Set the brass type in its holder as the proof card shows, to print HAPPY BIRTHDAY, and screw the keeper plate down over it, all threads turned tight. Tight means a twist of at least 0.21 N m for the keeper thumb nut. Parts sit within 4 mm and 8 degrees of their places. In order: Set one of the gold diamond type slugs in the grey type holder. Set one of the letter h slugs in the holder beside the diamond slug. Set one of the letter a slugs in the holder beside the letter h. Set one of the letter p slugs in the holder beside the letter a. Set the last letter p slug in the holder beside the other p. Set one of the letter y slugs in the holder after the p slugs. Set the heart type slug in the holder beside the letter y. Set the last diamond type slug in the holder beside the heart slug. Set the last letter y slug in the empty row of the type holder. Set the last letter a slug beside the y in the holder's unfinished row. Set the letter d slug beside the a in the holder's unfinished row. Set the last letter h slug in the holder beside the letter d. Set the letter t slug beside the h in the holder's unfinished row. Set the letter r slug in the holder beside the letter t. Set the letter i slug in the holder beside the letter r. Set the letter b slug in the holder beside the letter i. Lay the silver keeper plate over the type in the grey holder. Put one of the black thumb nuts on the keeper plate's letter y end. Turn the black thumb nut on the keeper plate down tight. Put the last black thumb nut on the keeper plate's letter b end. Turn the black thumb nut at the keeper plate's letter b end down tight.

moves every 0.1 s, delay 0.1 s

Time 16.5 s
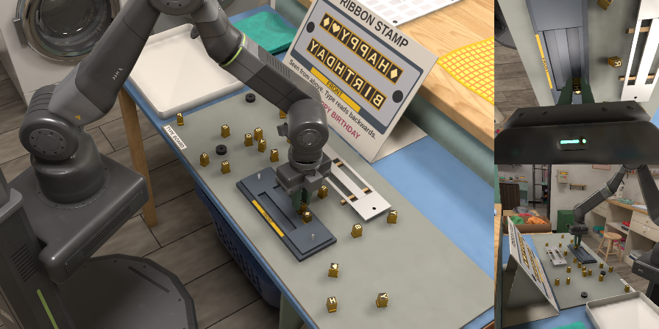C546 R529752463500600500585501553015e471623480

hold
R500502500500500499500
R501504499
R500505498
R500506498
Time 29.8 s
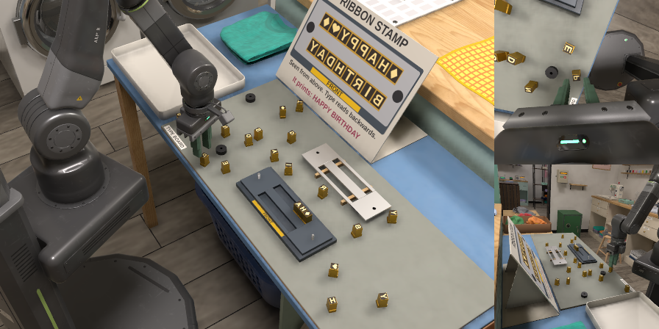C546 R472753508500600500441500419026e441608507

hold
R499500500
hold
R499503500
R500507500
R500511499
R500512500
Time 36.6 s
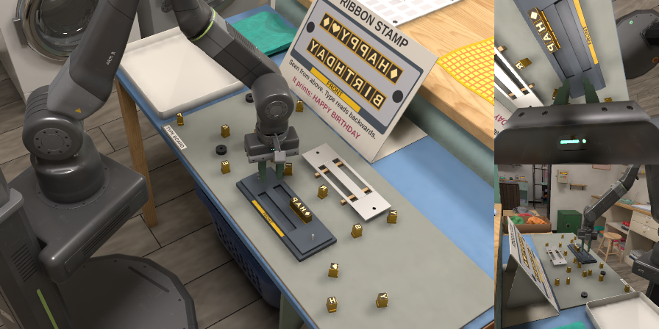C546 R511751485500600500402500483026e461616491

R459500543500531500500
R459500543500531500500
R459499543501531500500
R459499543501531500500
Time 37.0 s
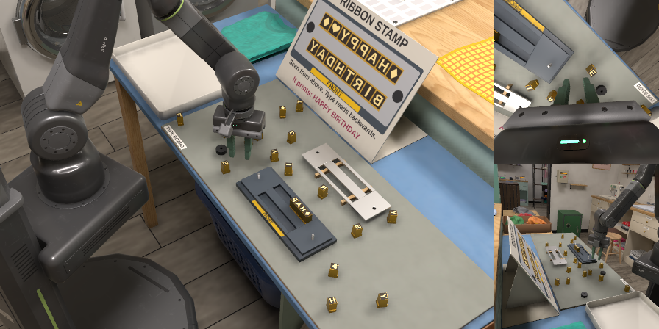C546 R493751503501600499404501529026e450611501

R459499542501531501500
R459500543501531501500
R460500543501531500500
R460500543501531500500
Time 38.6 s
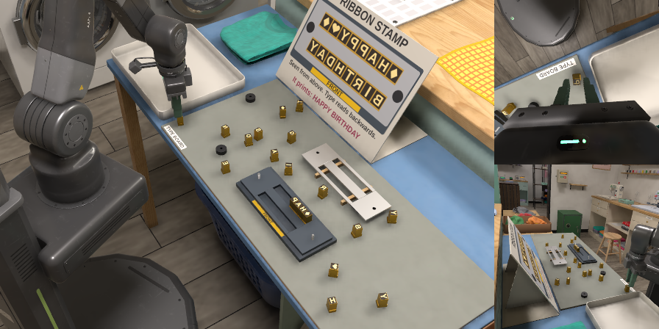C546 R454754544500600499476500597026e425609525

hold
R500505500
R500510500
R499512499
R499511499501500500474
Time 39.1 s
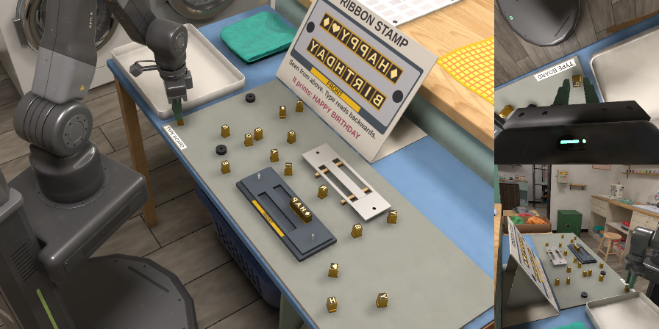C546 R454756544500600499476500597026e426611527

R500507499
R500503500
hold
hold
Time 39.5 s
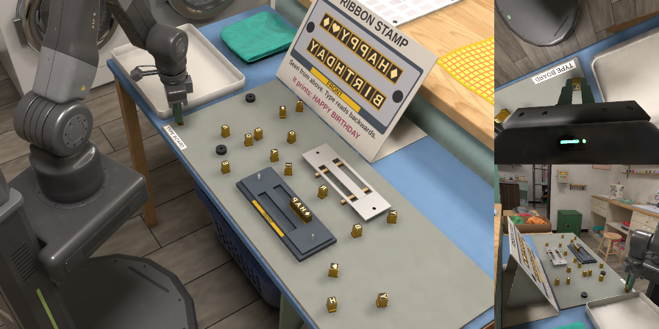C546 R454759544500600500476500597015e428613530

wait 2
R500494499
R500487499500501500500
R501475498
R504467495500502500500
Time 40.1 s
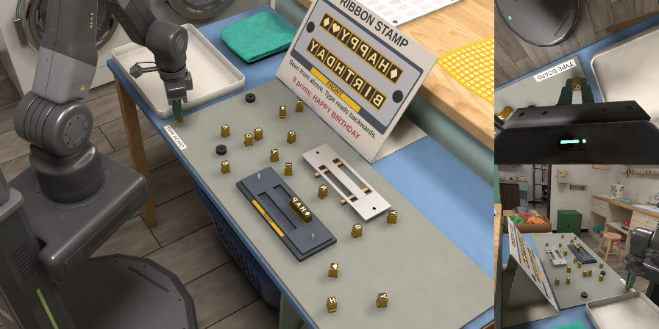C546 R454755544500600500477500597015e427611528

R513473485500507500500
R522485475500512500500
R532494466499517500500
R540498459499521500500
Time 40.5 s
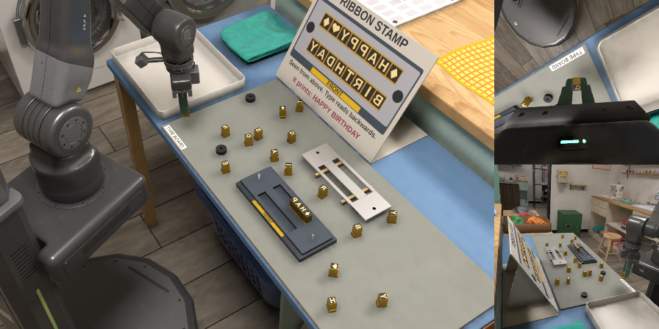C546 R462746536500600501489499599015e424605515

R543500455499523500500
R544500453499524499500
R544500453499524499500
R544500453500523499500
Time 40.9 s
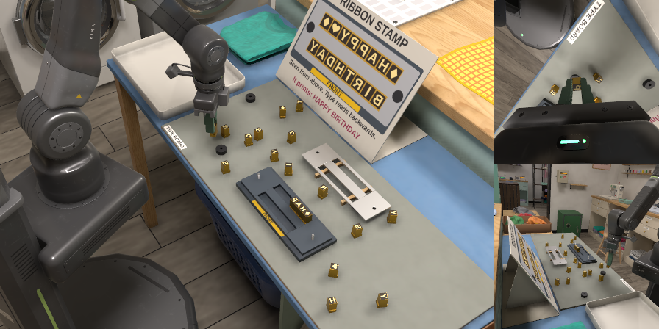C546 R480746517499600500524500597015e435606507

R544500453499523499500
R544500454499523499500
R544500454499524500500
R544499454499524500500
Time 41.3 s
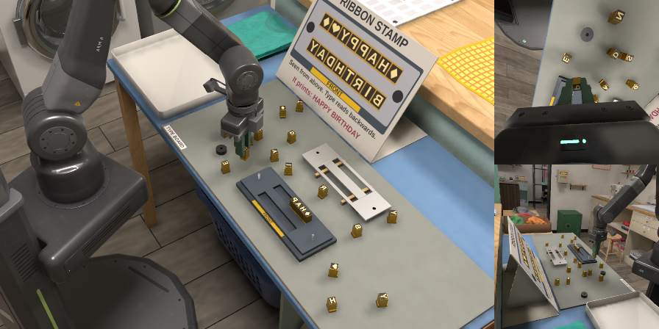C546 R500746498500600501556500583015e448609498

R542499455499523499500
R540500458499521499500
R532500466499517499500
R523500475499513499500
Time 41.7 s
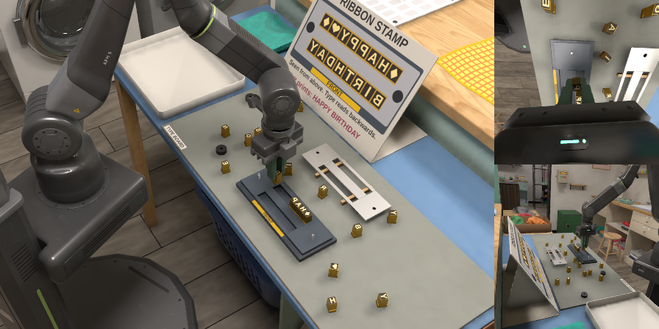C546 R518746479499600500580500561015e459614489

R513500487500507499500
R505502495500503500500
R500508499
R499513500
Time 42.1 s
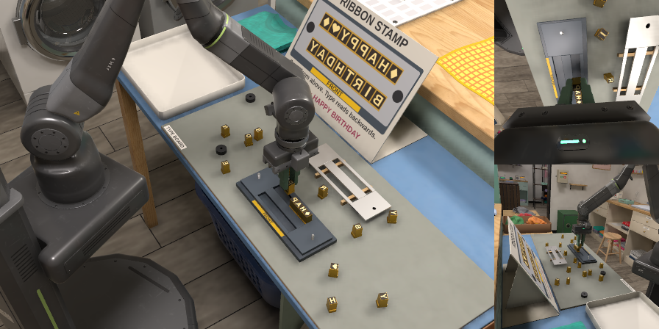C546 R523747474500600500585500553015e464617486

R499513500
R499509500
hold
hold
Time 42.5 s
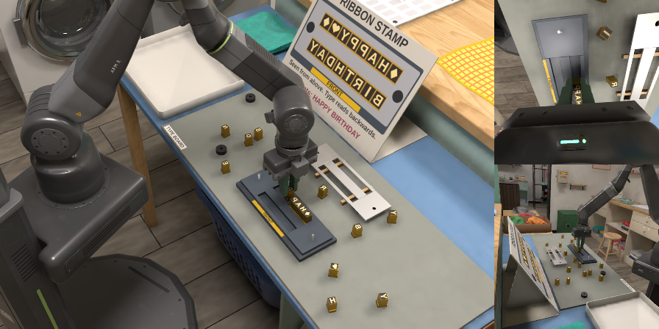C546 R523752474500600500585500553015e467620486

hold
R500501499
R501504498
R501506498
R500506499
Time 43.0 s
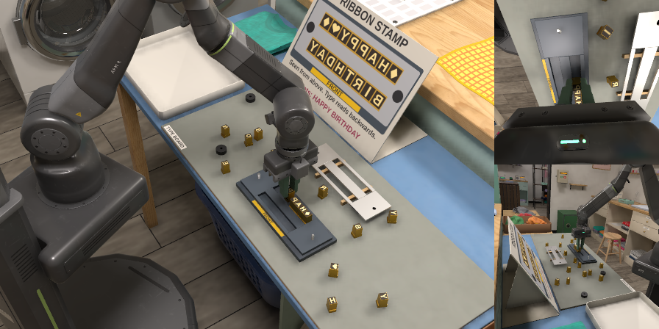C546 R523753473500600500585500553015e468620486

R499505499
R500503499
R500502499
hold
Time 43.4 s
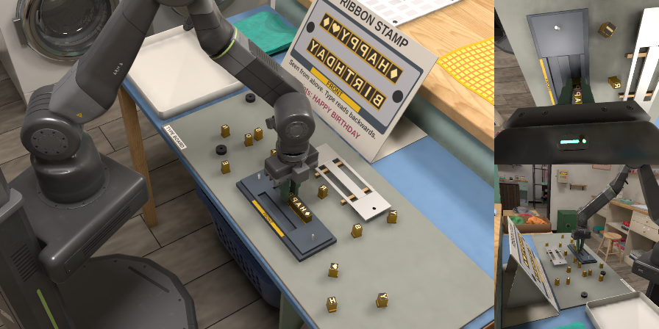C546 R524755473500600500585500553015e470622485

hold
hold
R499500500500500500511
hold
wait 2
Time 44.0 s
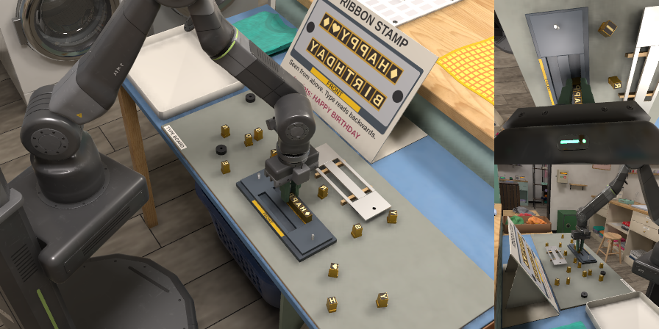C546 R524755473500600500585500553021e470622485

R499498500
R499495500
R499491500
R500487500
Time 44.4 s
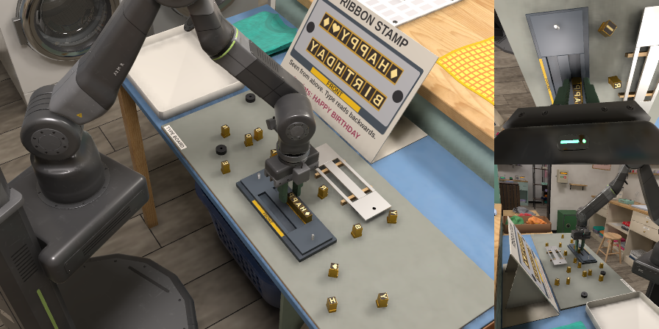C546 R524755472500600500585500553026e470622485

R507488499500502499500
R517493497500505500500
R531497494500510500500
R545499491500515500500
